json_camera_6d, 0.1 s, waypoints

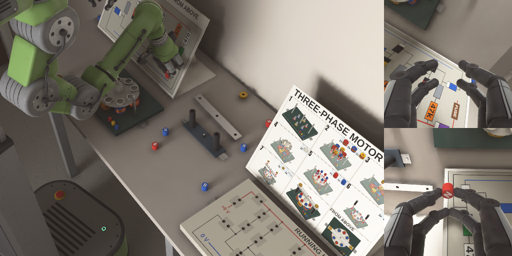R -65 -191 1616, 23 49 84, -64 -57 51, 14, tips 19 -15 146, 18 15 146, -18 7 143, -18 -4 143. L -303 -429 1701, 0 67 74, -93 -28 24, 33, tips 18 24 147, 18 -24 147, -18 -24 146, -18 23 147. Base. Camera 2005, 0 -66 -75
{"right": {"position": [-0.065, -0.191, 1.616], "rotation": [-0.730, 0.658, -0.185, -0.643, -0.570, 0.511], "gripper": 0.014, "thumb": [0.019, -0.015, 0.146], "index": [0.018, 0.015, 0.146], "middle": [-0.018, 0.007, 0.143], "ring": [-0.018, -0.004, 0.143]}, "left": {"position": [-0.303, -0.429, 1.701], "rotation": [-0.368, 0.688, -0.625, -0.930, -0.275, 0.244], "gripper": 0.033, "thumb": [0.018, 0.024, 0.147], "index": [0.018, -0.024, 0.147], "middle": [-0.018, -0.024, 0.146], "ring": [-0.018, 0.023, 0.147]}, "base": [0.000, 0.000, 0.000]}

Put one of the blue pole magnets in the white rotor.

{"right": {"position": [-0.145, -0.207, 1.629], "rotation": [-0.752, 0.640, -0.161, -0.617, -0.596, 0.515], "gripper": 0.000, "thumb": [0.019, -0.002, 0.141], "index": [0.018, -0.004, 0.138], "middle": [-0.018, -0.004, 0.139], "ring": [-0.018, 0.005, 0.138]}, "left": {"position": [-0.323, -0.489, 1.753], "rotation": [-0.080, 0.750, -0.656, -0.997, -0.061, 0.051], "gripper": 0.033, "thumb": [0.018, 0.025, 0.147], "index": [0.018, -0.025, 0.147], "middle": [-0.018, -0.023, 0.146], "ring": [-0.018, 0.023, 0.147]}, "base": [-0.001, 0.000, 0.000]}
